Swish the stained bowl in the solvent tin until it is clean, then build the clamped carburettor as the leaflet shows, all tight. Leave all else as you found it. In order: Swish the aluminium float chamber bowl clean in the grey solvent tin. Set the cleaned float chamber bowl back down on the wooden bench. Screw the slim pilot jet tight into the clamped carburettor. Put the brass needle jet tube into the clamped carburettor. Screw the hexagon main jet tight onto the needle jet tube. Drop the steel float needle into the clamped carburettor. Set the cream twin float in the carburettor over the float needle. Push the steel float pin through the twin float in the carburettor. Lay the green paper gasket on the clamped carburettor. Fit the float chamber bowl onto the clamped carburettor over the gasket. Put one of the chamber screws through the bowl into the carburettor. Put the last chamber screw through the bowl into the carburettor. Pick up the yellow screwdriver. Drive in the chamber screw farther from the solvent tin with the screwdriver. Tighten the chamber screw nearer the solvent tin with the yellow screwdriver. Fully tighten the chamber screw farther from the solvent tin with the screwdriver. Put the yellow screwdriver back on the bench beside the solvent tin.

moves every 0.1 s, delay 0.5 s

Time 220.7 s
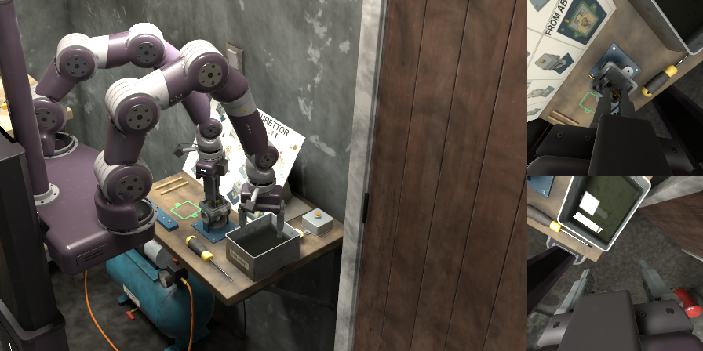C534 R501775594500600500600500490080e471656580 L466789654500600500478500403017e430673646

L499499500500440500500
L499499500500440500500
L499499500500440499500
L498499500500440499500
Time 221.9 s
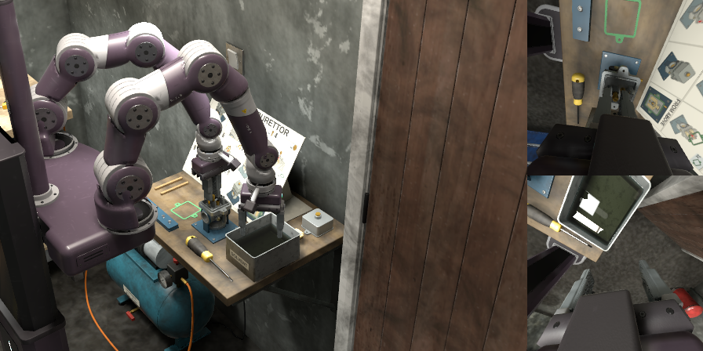C534 R501775594500600500600500490080e471656580 L466789654500600500569501572017e430672646

hold
hold
hold
L498499500500507500500
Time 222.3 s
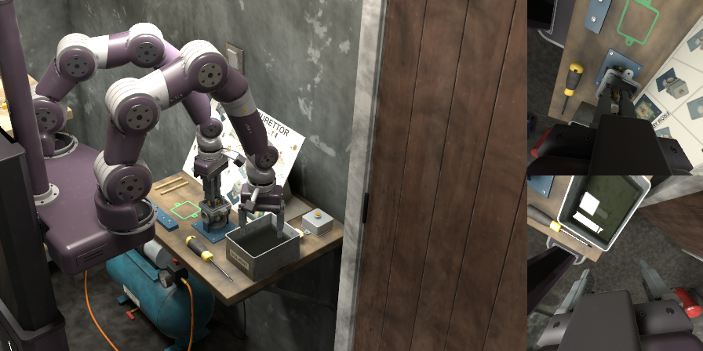C534 R501775594500600500600500490080e471656580 L466789654500600500555501584017e430673646

L498499500501529500500
L498499500501549500500
L498499499501558500500
L498499499500560501500
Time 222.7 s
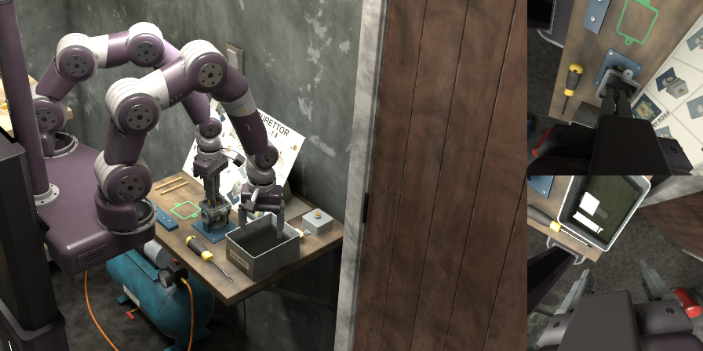C534 R501775594500600500600500490080e471656580 L466789654500600500556500583008e430672646

L497499499501561501500
L497499499501560500500
L497499499500560500500
L496499499500560501500
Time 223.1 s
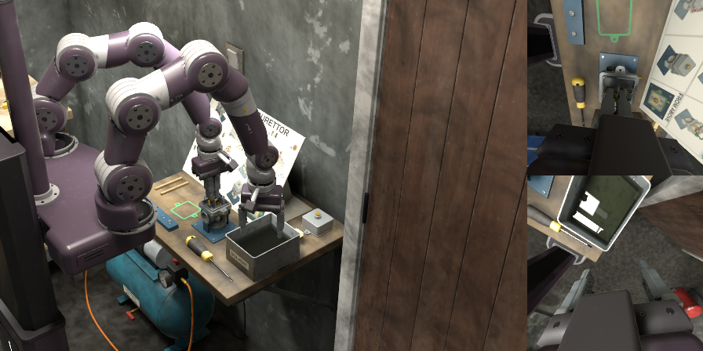C534 R501775594500600500600500490080e471656580 L466789655500600500588500548008e430672646

L496499499501561501500
L495499499501561501500
L495499499501561501500
L495499500500560501500
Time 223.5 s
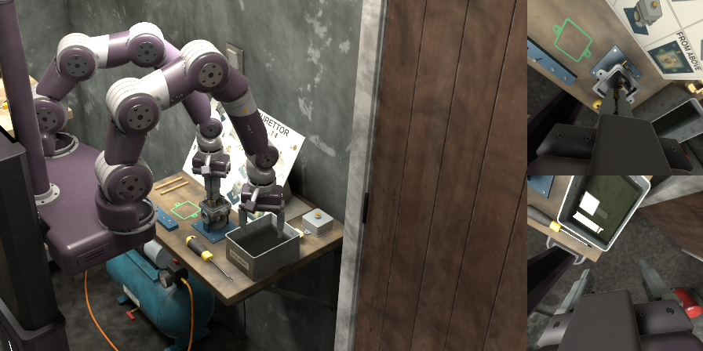C534 R501775594500600500600500490080e471655580 L467789655501600500593499464008e430672646

L495499500501560501500
L495499501501560501500
L495499501501561501500
L495499501501561501500
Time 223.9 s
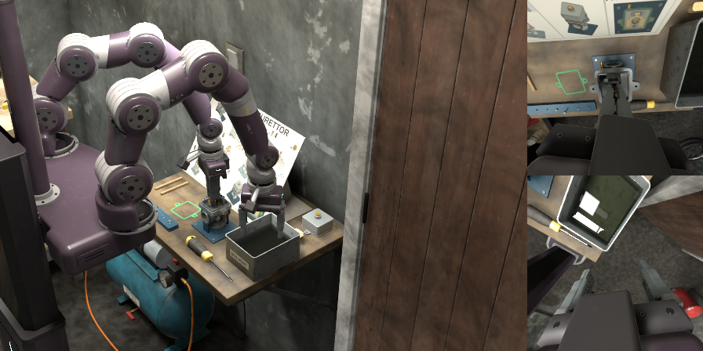C534 R501775594500600500600500490080e471655580 L467789654501600500532500405008e430672646

L495500502502561500500
L495500502502561500500
L496500502501561500500
L499499501500483500500
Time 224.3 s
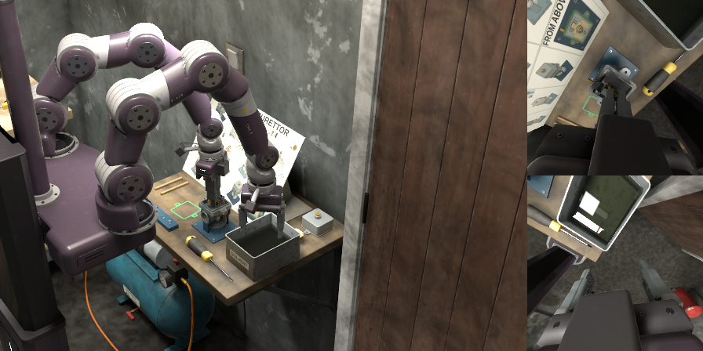C534 R501775594500600500600500490080e471655580 L467789654501600499449500414008e430673646

L499499501
hold
hold
hold
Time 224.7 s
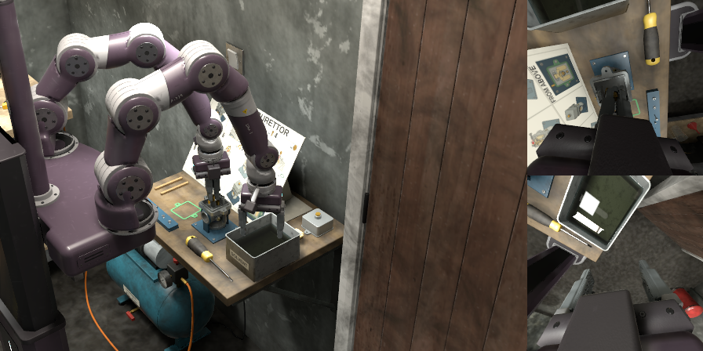C534 R501775594500600500600500490080e471655580 L467789654501600499401500484008e430673646

L498499500500508500500
L498499500500516500500
L498499500500520500500
L498499500500521500500
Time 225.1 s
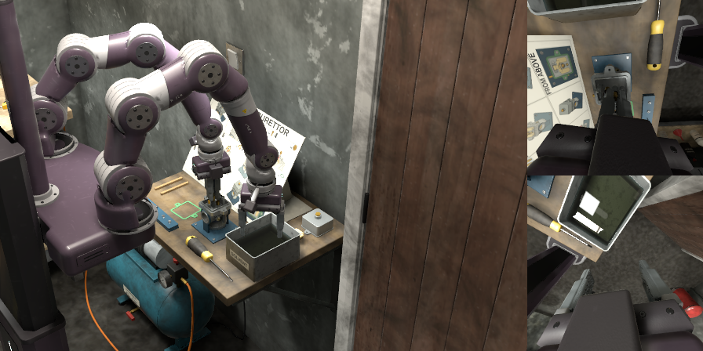C534 R501775594500600500600500490080e471656580 L467789654500600500409500459008e430673646

L499499500500521499500
L499499500500520499500
L499499500500520500500
L499499500500520500500
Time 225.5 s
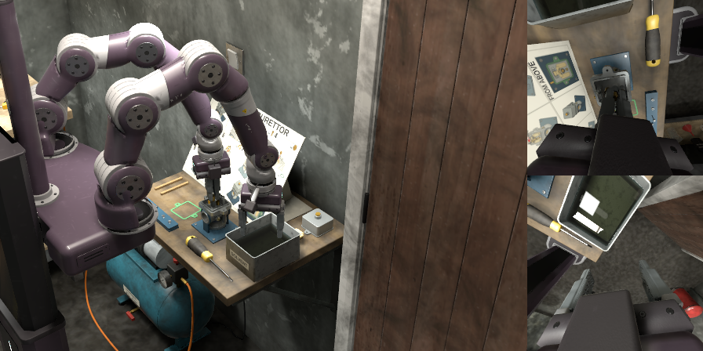C534 R501775594500600500600500490080e471656580 L467789654500600499404500472008e430673646

L499499500500513500500
hold
hold
L499499500500501499510
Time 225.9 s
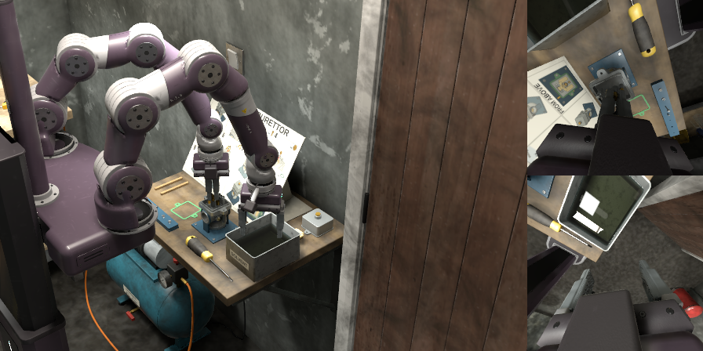C534 R501775594500600500600500490080e471656580 L466789654500600499400500500008e430673646

hold
hold
hold
L499497500
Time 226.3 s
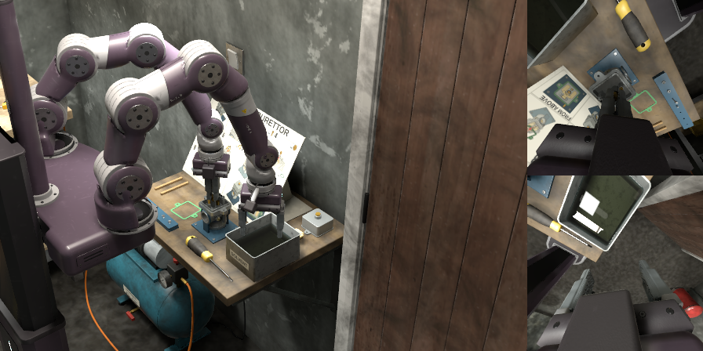C534 R501775594500600500600500490080e471656580 L466789654499600499401500514007e431673646

L499488500
L497478501500498499506
L490477504501490497500
L482481508501480495509
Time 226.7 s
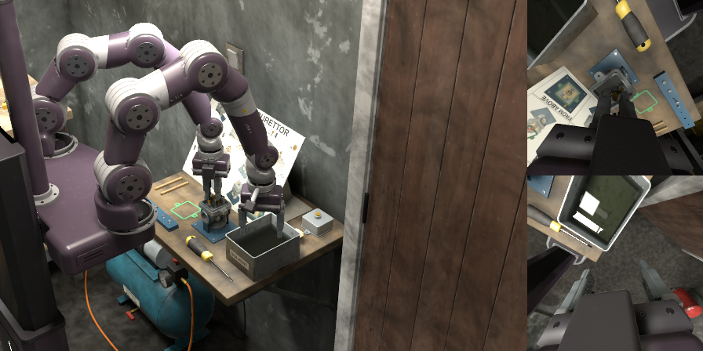C534 R501775594500600500600500490080e471656580 L467789654500600499401500515018e430673646

L474490512500471493500
L470496514500466492505
L468499515499464491500
L468499515499463490500
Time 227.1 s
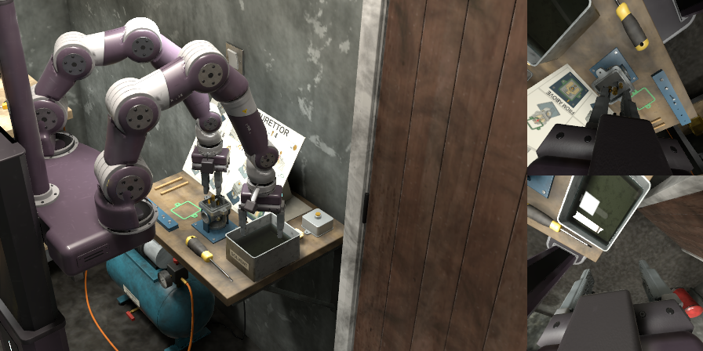C534 R501775594500600500600500490080e471656580 L466784654501600499401502512024e428669646

L469499515499464490500
L469499515498465490500
L468500516497465490500
L468503516497466489503
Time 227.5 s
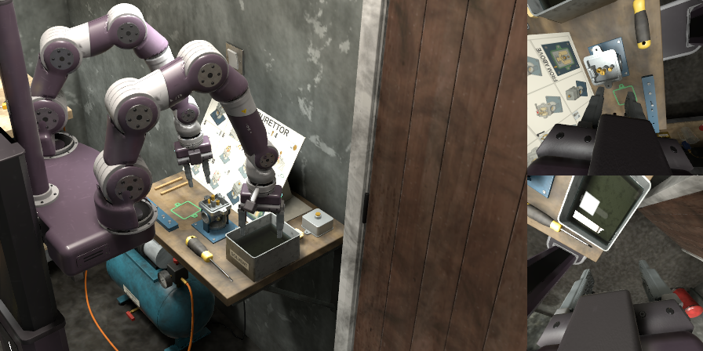C534 R501775594500600500600500490080e471656580 L455780659512599502405512470038e420661648

L476505513498473492500
L487505508498483495500
L493505504498488496500
L493504502498489496500
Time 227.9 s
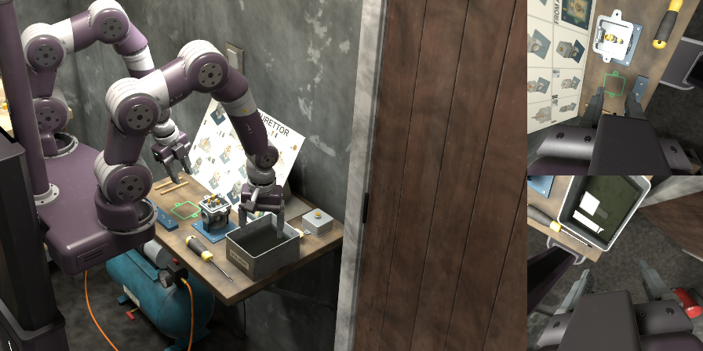C534 R501775594500600500600500490080e471656580 L443780665523597510436523427038e409659649

L491504502499490496500
L491504503499490496500
L490508505498486494500
L487516507496477490500
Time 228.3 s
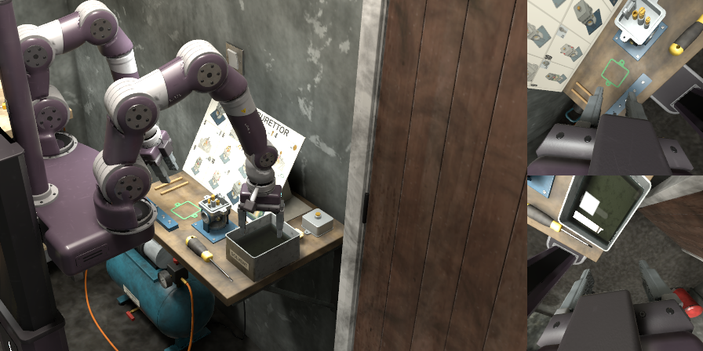C534 R501775594500600500600500490080e471656580 L435782669530594516467526409041e402660651

L484524509494469487500
Re501500500 L482528509494466485500e499534510
L483527509494467484500
L483525508494470485500e509537520
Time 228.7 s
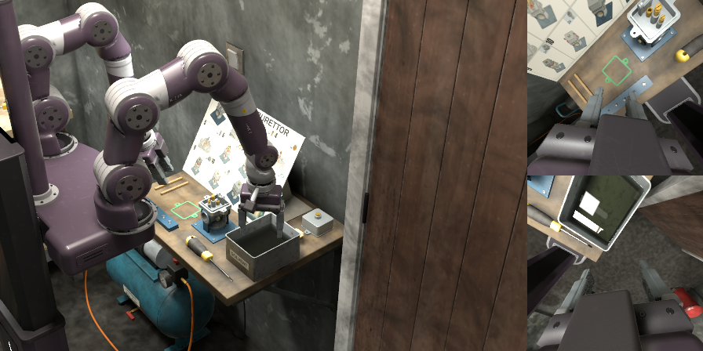C534 R501775594500600500600500490080e471656580 L432784671533593519484525405041e401662652

Re502499501 L485521507494474487500e515534524
Re503500501 L488517506496480489500e511529518
L492511504498487493500
L495505501499494496500
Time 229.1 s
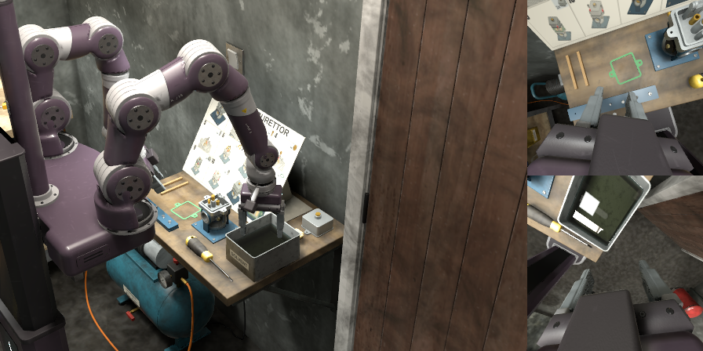C534 R501775594500600500600500490080e471656580 L426795674540588528530516406041e402673657

L497501499500498499500
hold
hold
L501507500500500500477
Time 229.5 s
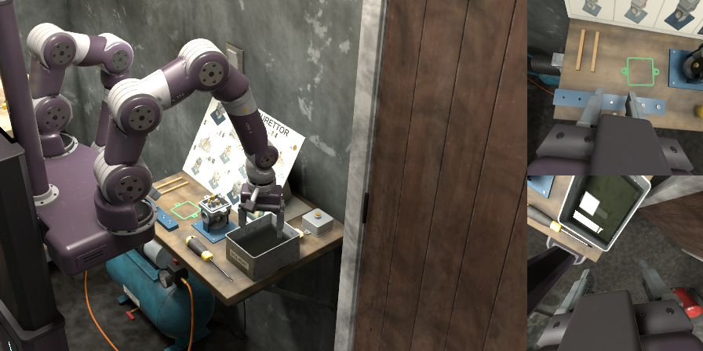C534 R501775594500600500600500490080e472655580 L421803677544582536561502421041e405687665

L501515500500500500475
L500517500
L499513500
L498507499e504509506
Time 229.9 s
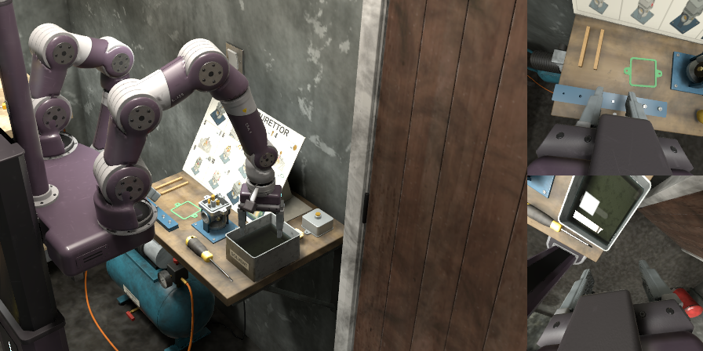C534 R501775594500600500600500490080e472655580 L420804677544582537564500423041e405689665

Re497502499 Le502503504
hold
hold
hold
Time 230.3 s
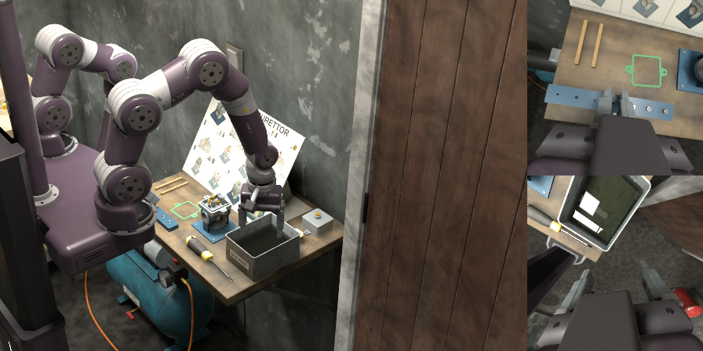C534 R501775594500600500600500490080e472655580 L421810678544582537564500423016e406694666

hold
hold
hold
L500499499
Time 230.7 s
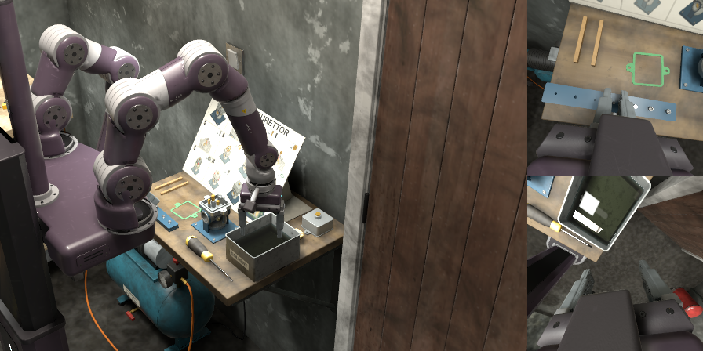C534 R501775594500600500600500490080e471656580 L420811677544582537564500423016e408697667

hold
hold
hold
L500500500500500500497
